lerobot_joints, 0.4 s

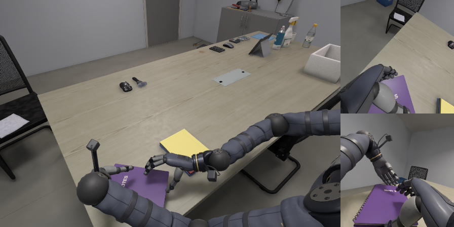R joints 60 -14 -89 75 -8 -39 100, 469 368 81, 17 69 -70, 76 36 54, 81, tips 14 -5 124, 21 91 126, 4 90 125, -12 91 122, -28 92 108. L joints 34 27 33 83 39 -103 40, 573 460 101, 22 -78 -59, -70 -55 45, 89, tips 15 5 124, 21 -98 125, 4 -98 125, -13 -103 121, -27 -100 105. Torso joints 571. Camera 141 573 680, 62 -48 -62, -61 -79 1
{"right_j1.pos": 59.6, "right_j2.pos": -14.4, "right_j3.pos": -88.8, "right_j4.pos": 75.0, "right_j5.pos": -7.6, "right_j6.pos": -39.1, "right_j7.pos": 100.1, "right_grip.pos": 84, "right_thumb_x.pos": 14.2, "right_thumb_y.pos": -5.2, "right_thumb_z.pos": 123.5, "right_index_x.pos": 21.0, "right_index_y.pos": 90.8, "right_index_z.pos": 125.7, "right_middle_x.pos": 4.0, "right_middle_y.pos": 90.5, "right_middle_z.pos": 125.3, "right_ring_x.pos": -12.4, "right_ring_y.pos": 91.3, "right_ring_z.pos": 121.7, "right_little_x.pos": -27.7, "right_little_y.pos": 91.9, "right_little_z.pos": 108.3, "left_j1.pos": 34.3, "left_j2.pos": 26.9, "left_j3.pos": 33.0, "left_j4.pos": 83.0, "left_j5.pos": 39.4, "left_j6.pos": -102.7, "left_j7.pos": 40.2, "left_grip.pos": 92, "left_thumb_x.pos": 15.2, "left_thumb_y.pos": 5.3, "left_thumb_z.pos": 124.1, "left_index_x.pos": 21.0, "left_index_y.pos": -98.5, "left_index_z.pos": 125.2, "left_middle_x.pos": 4.5, "left_middle_y.pos": -98.4, "left_middle_z.pos": 125.2, "left_ring_x.pos": -12.8, "left_ring_y.pos": -102.6, "left_ring_z.pos": 120.6, "left_little_x.pos": -27.4, "left_little_y.pos": -99.8, "left_little_z.pos": 104.8, "t1.pos": 570.8}

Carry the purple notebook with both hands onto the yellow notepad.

{"right_j1.pos": 57.1, "right_j2.pos": -12.4, "right_j3.pos": -87.1, "right_j4.pos": 78.7, "right_j5.pos": -12.3, "right_j6.pos": -44.1, "right_j7.pos": 101.3, "right_grip.pos": 66, "right_thumb_x.pos": 16.9, "right_thumb_y.pos": 22.8, "right_thumb_z.pos": 122.8, "right_index_x.pos": 21.0, "right_index_y.pos": 91.0, "right_index_z.pos": 125.7, "right_middle_x.pos": 4.0, "right_middle_y.pos": 90.4, "right_middle_z.pos": 125.3, "right_ring_x.pos": -12.5, "right_ring_y.pos": 91.7, "right_ring_z.pos": 121.7, "right_little_x.pos": -27.9, "right_little_y.pos": 93.0, "right_little_z.pos": 108.2, "left_j1.pos": 34.5, "left_j2.pos": 24.5, "left_j3.pos": 30.7, "left_j4.pos": 84.8, "left_j5.pos": 39.8, "left_j6.pos": -105.1, "left_j7.pos": 42.0, "left_grip.pos": 91, "left_thumb_x.pos": 15.2, "left_thumb_y.pos": 5.2, "left_thumb_z.pos": 124.2, "left_index_x.pos": 21.0, "left_index_y.pos": -98.9, "left_index_z.pos": 124.9, "left_middle_x.pos": 3.3, "left_middle_y.pos": -95.9, "left_middle_z.pos": 125.8, "left_ring_x.pos": -12.7, "left_ring_y.pos": -81.9, "left_ring_z.pos": 122.6, "left_little_x.pos": -30.9, "left_little_y.pos": -92.4, "left_little_z.pos": 107.6, "t1.pos": 570.9}
